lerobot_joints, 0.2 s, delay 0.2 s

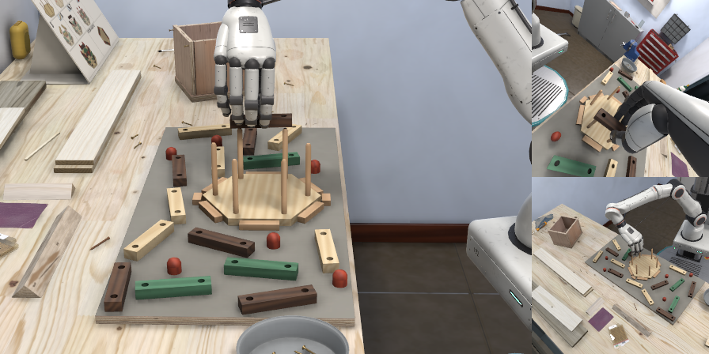R joints 40 31 68 -12 126 -165, 541 -272 161, 1 0 -100, 15 99 1, 22, tips 21 43 176, 29 88 178, 5 86 177, -17 84 173, -40 86 155. Torso joints 326. Base. Camera 829 1246 736, -18 -89 -42, -98 20 -1
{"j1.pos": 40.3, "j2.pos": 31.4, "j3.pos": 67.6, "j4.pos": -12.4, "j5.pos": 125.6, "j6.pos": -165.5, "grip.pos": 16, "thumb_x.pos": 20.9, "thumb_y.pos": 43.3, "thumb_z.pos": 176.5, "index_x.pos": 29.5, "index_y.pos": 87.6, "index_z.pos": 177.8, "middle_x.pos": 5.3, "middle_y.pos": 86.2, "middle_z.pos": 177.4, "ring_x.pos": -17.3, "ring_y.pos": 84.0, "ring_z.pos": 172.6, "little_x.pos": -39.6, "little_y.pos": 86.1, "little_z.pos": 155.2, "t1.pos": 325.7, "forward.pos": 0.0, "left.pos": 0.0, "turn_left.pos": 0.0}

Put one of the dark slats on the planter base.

{"j1.pos": 40.1, "j2.pos": 30.2, "j3.pos": 69.8, "j4.pos": -11.0, "j5.pos": 123.6, "j6.pos": -164.9, "grip.pos": 5, "thumb_x.pos": 20.9, "thumb_y.pos": 51.9, "thumb_z.pos": 174.4, "index_x.pos": 29.4, "index_y.pos": 83.9, "index_z.pos": 176.5, "middle_x.pos": 5.5, "middle_y.pos": 83.6, "middle_z.pos": 176.5, "ring_x.pos": -17.6, "ring_y.pos": 83.1, "ring_z.pos": 172.3, "little_x.pos": -39.5, "little_y.pos": 86.1, "little_z.pos": 155.3, "t1.pos": 325.7, "forward.pos": 0.0, "left.pos": -0.1, "turn_left.pos": 0.0}
